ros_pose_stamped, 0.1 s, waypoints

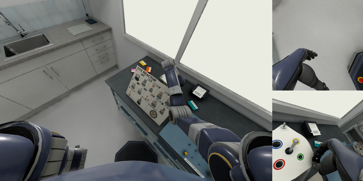R 571 -292 981, 0 0 -100, -11 -99 0, 17, tips 16 31 124, 24 63 125, 6 63 125, -10 42 56, -22 42 51. L 29 468 594, -38 -44 -81, -38 -72 57, 96, tips 15 12 123, 21 -106 124, 4 -106 125, -13 -107 122, -28 -104 102. Base. Camera 105 5 1570, 57 2 -82, 4 -100 0
right_pose: {position: {x: 0.5713, y: -0.2924, z: 0.9812}, orientation: {x: -0.999, y: 0.053, z: -0.001, w: 0.000}}
right_gripper: {position: 0.0171}
right_thumb: {thumb_x: 0.0156, thumb_y: 0.0311, thumb_z: 0.1236}
right_index: {index_x: 0.0239, index_y: 0.0632, index_z: 0.1250}
right_middle: {middle_x: 0.0058, middle_y: 0.0631, middle_z: 0.1246}
right_ring: {ring_x: -0.0100, ring_y: 0.0422, ring_z: 0.0561}
right_little: {little_x: -0.0219, little_y: 0.0418, little_z: 0.0507}
left_pose: {position: {x: 0.0294, y: 0.4679, z: 0.5937}, orientation: {x: 0.919, y: -0.248, z: -0.134, w: 0.277}}
left_gripper: {position: 0.0960}
left_thumb: {thumb_x: 0.0151, thumb_y: 0.0120, thumb_z: 0.1231}
left_index: {index_x: 0.0211, index_y: -0.1057, index_z: 0.1242}
left_middle: {middle_x: 0.0040, middle_y: -0.1062, middle_z: 0.1253}
left_ring: {ring_x: -0.0125, ring_y: -0.1069, ring_z: 0.1215}
left_little: {little_x: -0.0281, little_y: -0.1044, little_z: 0.1022}
base: {forward: 0.0000, left: 0.0000, turn_left: 0.000}

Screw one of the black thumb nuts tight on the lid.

right_pose: {position: {x: 0.5706, y: -0.2931, z: 0.9819}, orientation: {x: -0.954, y: 0.298, z: 0.000, w: -0.001}}
right_gripper: {position: 0.0030}
right_thumb: {thumb_x: 0.0185, thumb_y: 0.0547, thumb_z: 0.1145}
right_index: {index_x: 0.0218, index_y: 0.0516, index_z: 0.1207}
right_middle: {middle_x: 0.0055, middle_y: 0.0519, middle_z: 0.1197}
right_ring: {ring_x: -0.0095, ring_y: 0.0411, ring_z: 0.0571}
right_little: {little_x: -0.0212, little_y: 0.0410, little_z: 0.0512}
left_pose: {position: {x: 0.0289, y: 0.4680, z: 0.5942}, orientation: {x: 0.919, y: -0.245, z: -0.135, w: 0.279}}
